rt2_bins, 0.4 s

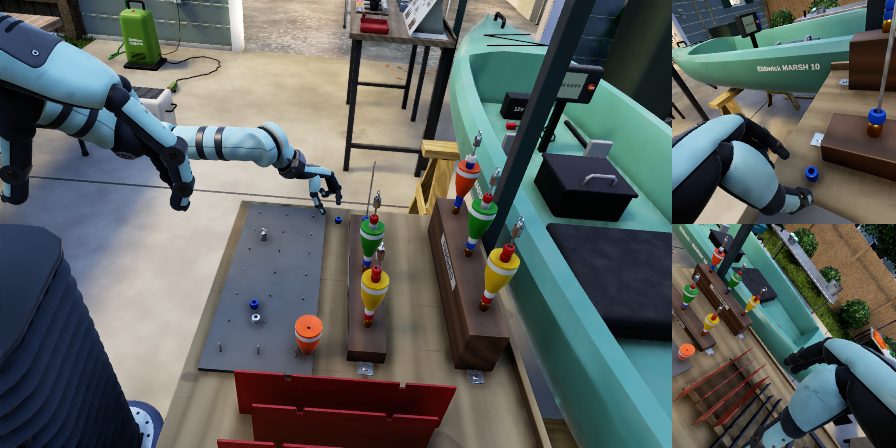R 408 -228 446, 0 0 -100, 100 0 0, 81, tips 13 -10 103, 18 89 104, 3 90 105. L 653 295 32, 32 -39 -86, -77 -64 0, 23, tips 13 -15 105, 13 -64 105, 5 -37 62. Base. Camera 515 -477 616, 15 76 -63, 99 -14 7

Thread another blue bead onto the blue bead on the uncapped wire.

0 128 128 128 128 128 128 0 128 128 128 128 128 128 128 128 128 133 125 122 128 128 129 202 128 122 128 128 131 127 128 128 128 128 128 128
